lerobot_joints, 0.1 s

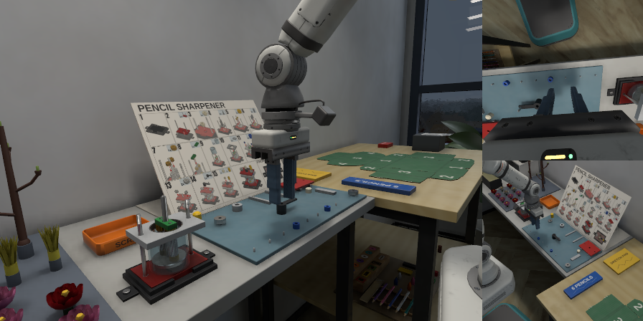R joints -1 6 132 0 42 11, 417 10 83, 1 0 -100, 18 98 1, 32. Torso joints 390. Camera 184 458 245, 57 -80 -19, -82 -58 -5
{"j1.pos": -1.4, "j2.pos": 5.8, "j3.pos": 131.9, "j4.pos": 0.3, "j5.pos": 41.7, "j6.pos": 11.5, "grip.pos": 29, "t1.pos": 389.9}

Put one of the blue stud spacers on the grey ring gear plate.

{"j1.pos": 2.2, "j2.pos": 7.2, "j3.pos": 134.7, "j4.pos": -0.2, "j5.pos": 37.8, "j6.pos": 8.3, "grip.pos": 24, "t1.pos": 389.9}
